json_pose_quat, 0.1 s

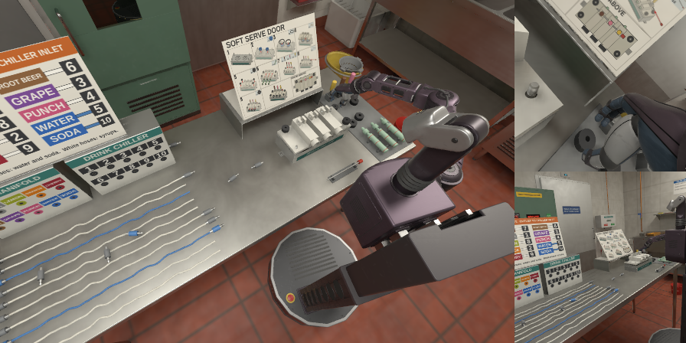R 624 -216 879, 0 1 -100, 91 41 0, 42, tips 13 12 104, 20 66 105, 5 67 105, -8 34 55, -18 33 49. Base. Camera -108 435 1703, 48 -18 -86, -29 -96 4
{"arm": {"position": [0.624, -0.216, 0.879], "rotation": [0.003, -0.544, -0.839, -0.003], "gripper": 0.042, "thumb": [0.013, 0.012, 0.104], "index": [0.020, 0.066, 0.105], "middle": [0.005, 0.067, 0.105], "ring": [-0.008, 0.034, 0.055], "little": [-0.018, 0.033, 0.049]}, "base": [0.000, 0.000, 0.000]}

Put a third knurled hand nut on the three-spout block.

{"arm": {"position": [0.625, -0.216, 0.863], "rotation": [-0.001, -0.540, -0.842, 0.000], "thumb": [0.012, 0.012, 0.104]}}
